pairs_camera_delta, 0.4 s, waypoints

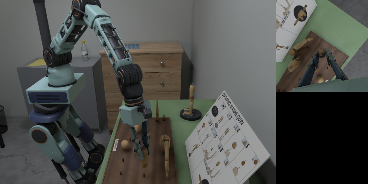R 19 212 804, 17 95 26, -71 30 -64, 25. Base. Camera 630, -4 -92 -38

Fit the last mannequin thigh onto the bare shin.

position x=+37 y=-73 z=+40 rotation rx=-0.7 ry=-15.1 rz=-6.1 grip=-25 | base forward=+0 left=+0 turn_left=+0.0
